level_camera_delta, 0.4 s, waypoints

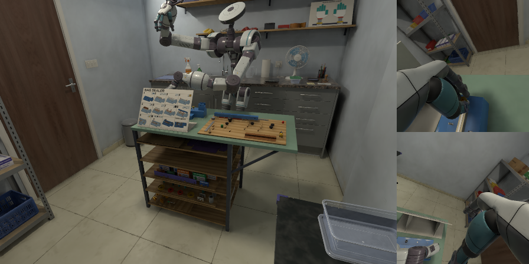R -243 -99 1715, 0 100 0, -63 0 -78, 119, tips 21 -14 152, 30 130 154, 6 130 155. L -284 481 1692, 0 100 -1, 95 0 30, 9, tips 21 -41 153, 34 -69 155, 9 -72 155. Base. Camera 1395, -2 41 91, 100 4 0

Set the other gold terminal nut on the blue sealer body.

R499500500t500500500 L500500501500512500491t501488496i499503499m500508496 B500500500
